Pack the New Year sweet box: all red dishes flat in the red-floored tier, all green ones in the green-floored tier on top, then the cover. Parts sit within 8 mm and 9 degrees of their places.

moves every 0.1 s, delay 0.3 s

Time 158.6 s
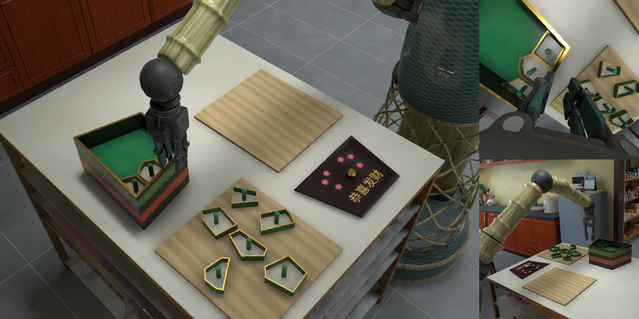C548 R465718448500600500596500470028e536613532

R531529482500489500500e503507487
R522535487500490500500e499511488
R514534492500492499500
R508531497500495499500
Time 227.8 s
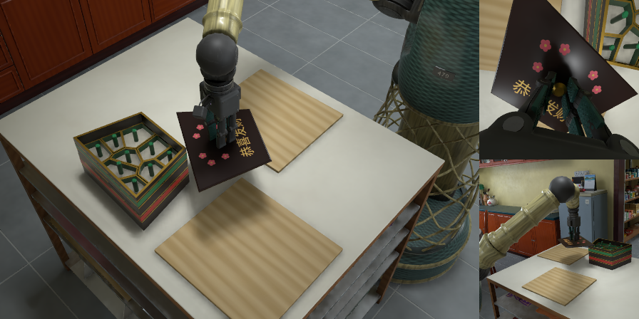C548 R485713462501600501432500574023e511624573

R445500494500483501500e489525481
R445501494500486501500
R448501494499489501500
R456502495499493501500
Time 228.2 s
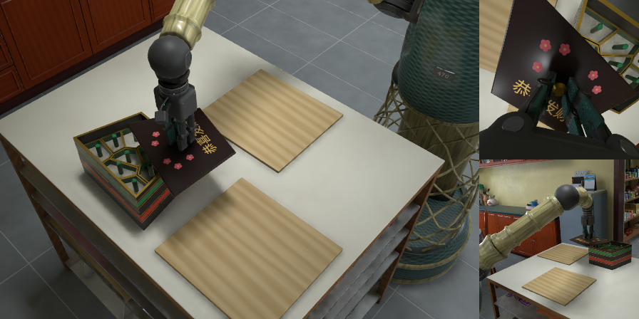C548 R461713460501600500415500553023e506634567

R465503495500496501500
R476505496
R486505497
R494503498
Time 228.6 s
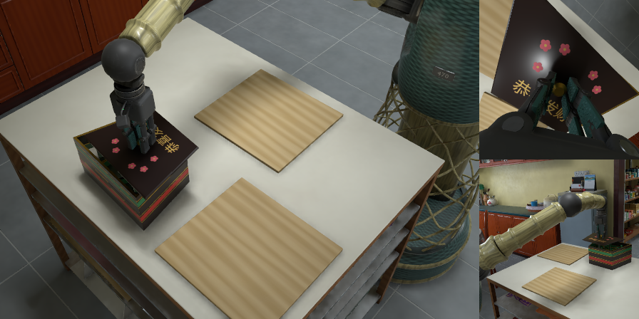C548 R440714459501600500409501541023e504643558

hold
hold
hold
hold
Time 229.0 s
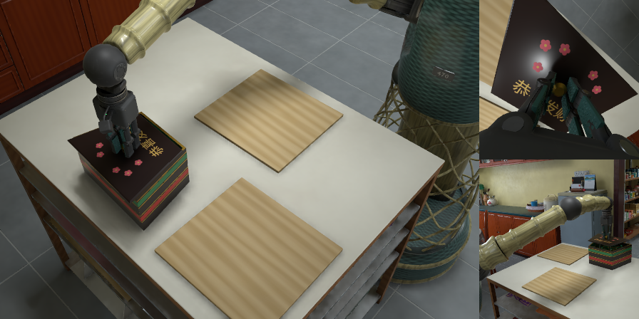C548 R434716458501600500408500540023e504646554

hold
R502497500
hold
hold
hold
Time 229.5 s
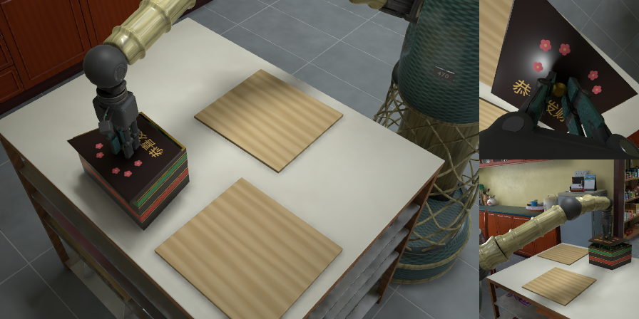C548 R434716457500600500408500540023e504646554

hold
R502498507500499501500
R502498516e496496522
R502499520499499501500
R502503518499499501500
